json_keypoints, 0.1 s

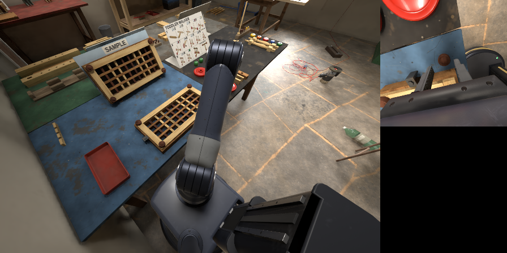R 317 -505 52, 0 1 -100, -100 -3 0, 50. Base. Head -46 56. Camera -10 100 664, 39 -41 -83, -72 -69 0
{"arm": {"points": [317.0, -505.2, 171.8, 352.1, -503.6, 51.8, 282.4, -505.4, 51.7]}, "base": [0.0, 0.0, 0.000], "head": [-0.809, 0.971]}

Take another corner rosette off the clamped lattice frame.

{"arm": {"points": [340.5, -497.3, 200.6, 375.5, -495.7, 80.6, 305.8, -497.5, 80.5]}, "base": [0.2, 0.0, -0.001]}
